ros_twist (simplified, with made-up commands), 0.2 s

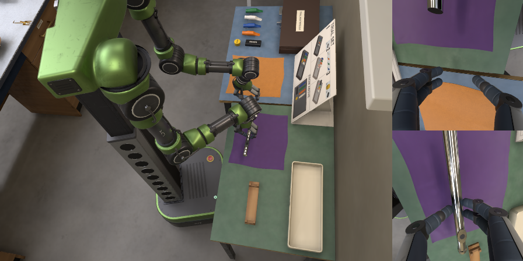R 393 -54 886, 24 -10 -97, 91 -33 26, 16, tips 0 -16 145, 12 16 147, -12 17 147. L 432 152 875, 23 -8 -97, -91 34 -24, 54, tips 0 36 146, 12 -35 146, -12 -35 146. Base. Camera 306 -734 2207, -10 49 -87, 98 -10 -17

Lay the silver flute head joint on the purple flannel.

right_twist: {linear: {x: 0.001, y: 0.015, z: -0.001}, angular: {x: 0.00, y: 0.00, z: 0.00}}
right_gripper: {position: 0.001}
right_thumb: {thumb_x: 0.000, thumb_y: 0.000, thumb_z: 0.000}
right_index: {index_x: 0.000, index_y: 0.000, index_z: 0.000}
right_middle: {middle_x: 0.000, middle_y: 0.000, middle_z: 0.000}
left_twist: {linear: {x: 0.000, y: 0.002, z: 0.000}, angular: {x: 0.00, y: 0.00, z: 0.00}}
left_gripper: {position: 0.054}
left_thumb: {thumb_x: 0.000, thumb_y: 0.000, thumb_z: 0.000}
left_index: {index_x: 0.000, index_y: 0.000, index_z: 0.000}
left_middle: {middle_x: 0.000, middle_y: 0.000, middle_z: 0.000}
cmd_vel: {linear: {x: 0.000, y: 0.000}, angular: {z: 0.00}}
